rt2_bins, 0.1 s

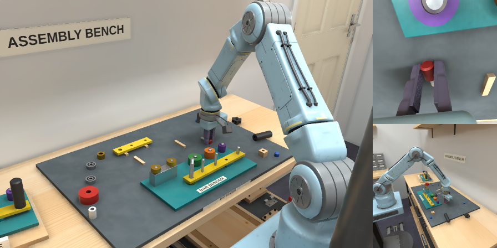R 557 -197 26, 0 0 -100, -8 100 0, 16. Base. Camera -161 614 622, 64 -63 -44, -68 -73 5

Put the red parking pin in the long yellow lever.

0 129 122 135 128 128 128 228 128 128 128
